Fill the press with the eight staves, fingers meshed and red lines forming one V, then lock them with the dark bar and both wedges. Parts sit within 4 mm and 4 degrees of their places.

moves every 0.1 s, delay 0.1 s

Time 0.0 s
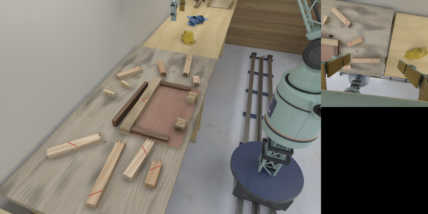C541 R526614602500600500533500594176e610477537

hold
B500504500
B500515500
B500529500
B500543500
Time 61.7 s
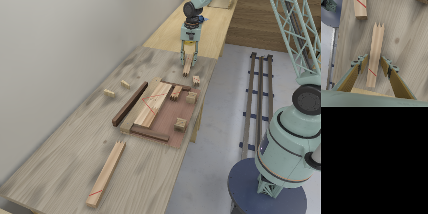C541 R546681578500600500402500521054e603515514

R500500500500500500460
hold
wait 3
R500493500
R500484500
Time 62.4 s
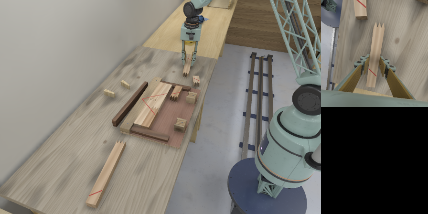C541 R546681578500600500402500521038e603515515

R499470497500502500500
R497462492500506500500
R493462477500517500500
R488471464500527500500
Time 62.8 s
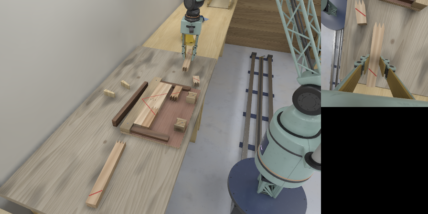C541 R545668576500600500404500528038e607510509

R485483455500532499500
R484491454499533499500
R484497454498534500500
R485499453498534501500
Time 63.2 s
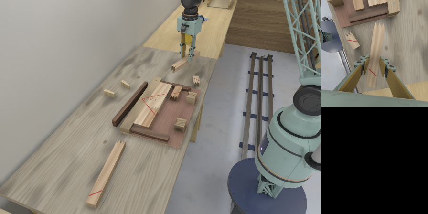C541 R539661557501600502427499569038e608504496

R485500453498534501500
R485500454498534501500
R485500454498533501500
R485500455498533500500
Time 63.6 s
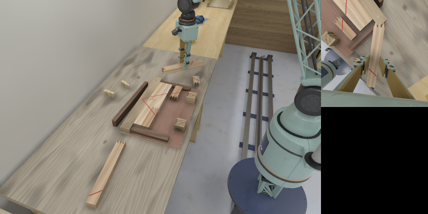C541 R534661540500600502464499593038e607500486

R485500455498533500500
R485500455498533501500
R485500455499533501500
R485500455499532501500
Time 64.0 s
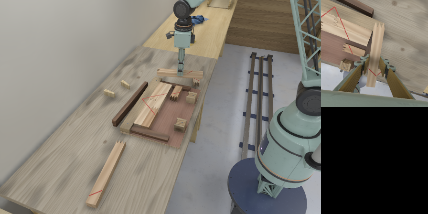C541 R528661518500600501519498598038e605499476

R485500455498533500500
R485500455498533501500
R485500456498533501500
R485500455498532501500
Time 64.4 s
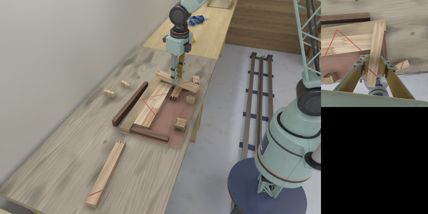C541 R522661499500600502563498578038e603498467

R485500455498533501500
R485500455498533501500
R485500456498533501500
R484500455498532500500
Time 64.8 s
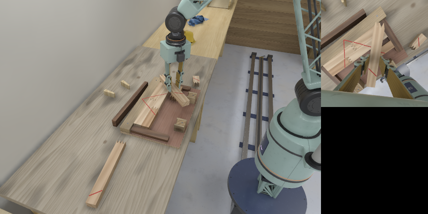C541 R516661480500600502592499539038e601497459

R484501455498532500500
R485502454499533501500
R486504456499532501500
R487506462498528501500
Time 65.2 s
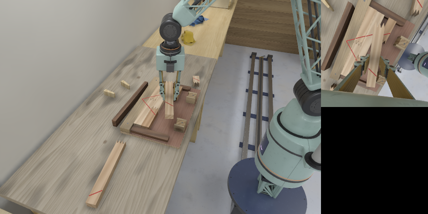C541 R510662461501600502600500492038e597498450

R489510472498521501500
R494512485498511501500
R498512494498504501500
R500508500
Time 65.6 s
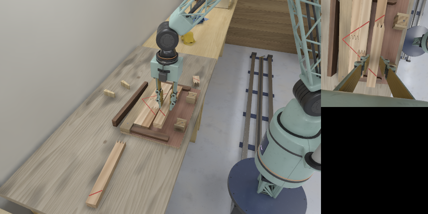C541 R507666451500600501594500467038e593500445

hold
hold
hold
R499500500
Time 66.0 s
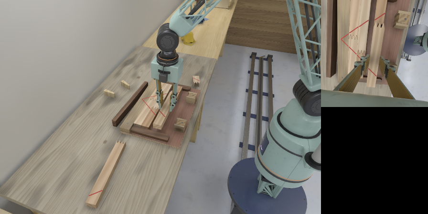C541 R507668451500600500594500466038e592501446

R499504500
R498508501
R499510501
R500509501
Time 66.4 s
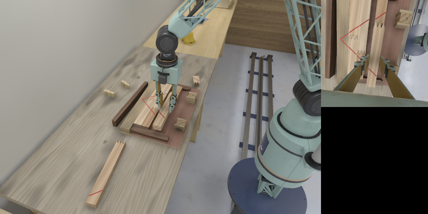C541 R506670451500600500594500466038e590502446

R501506502
R502503504
R502501504
R501501504
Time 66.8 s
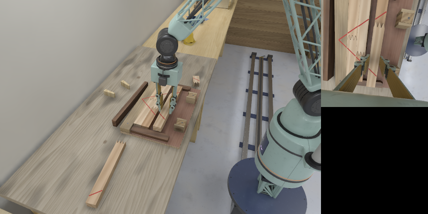C541 R507672452500600500594500467038e589503446

R501502502
R501504501
R500506500501500500500
R500509500
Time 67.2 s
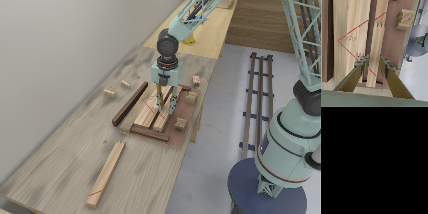C541 R507674453500600500594500466038e588503447

R500509500
R500508500
R500504500
R500503500500500500510
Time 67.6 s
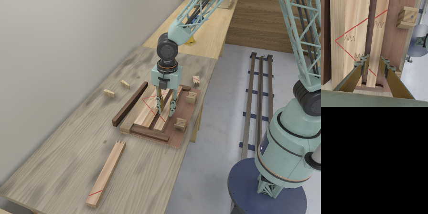C541 R507678453500600501594500467038e585505447

R500501501500500500506
hold
R500501500
hold
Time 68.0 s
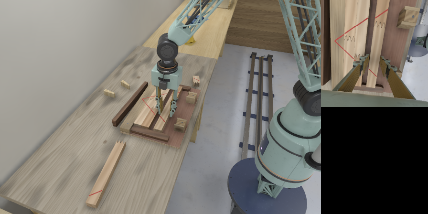C541 R507678453500600500594500467044e585505447

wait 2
R500494500
R500487500
R501480501500498500500
R502478503500493500540
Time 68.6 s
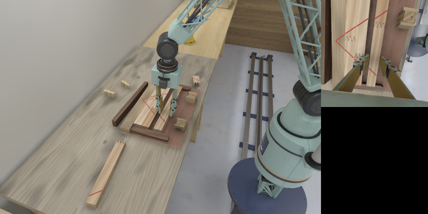C541 R507676453500600500594500467044e587504447

R508482507500482499540
R512489511500471499540
R514496514500465499540
R515500514500463500540
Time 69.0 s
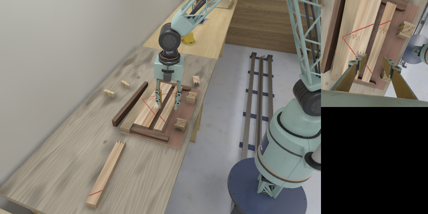C541 R509669455500600500599500484064e593500448

R515503514500462500540
R515504515500462500540
R514505515501462499540
R516507515501463499531
